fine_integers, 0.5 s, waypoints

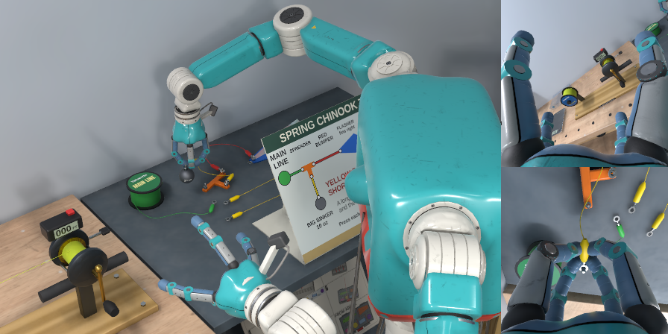R 499 -411 105, 0 0 -100, -12 99 0, 8, tips 0 -11 122, 11 0 122, 0 10 122, -12 0 122. L 394 322 431, 66 -75 -7, -74 -67 5, 126, tips 0 73 123, 73 0 123, 0 -73 123, -73 0 123. Base. Camera 278 1261 1258, 4 -82 -57, -100 -3 -3
49882,-41113,10529,1881,-31325,17,844,0,-1135,12213,1122,0,12189,0,1049,12195,-1183,0,12188,39395,32196,43091,17962,-7575,16379,12610,0,7272,12312,7281,0,12308,0,-7281,12307,-7281,0,12308,0,0,0

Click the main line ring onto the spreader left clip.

52667,-47074,9223,1876,-31347,30,0,0,1542,10135,-2376,-100,9095,0,-2433,9050,2413,-100,8789,39372,32221,43104,17961,-7575,16377,12610,0,7274,12311,7282,0,12307,0,-7282,12307,-7282,0,12307,18,-5,-1
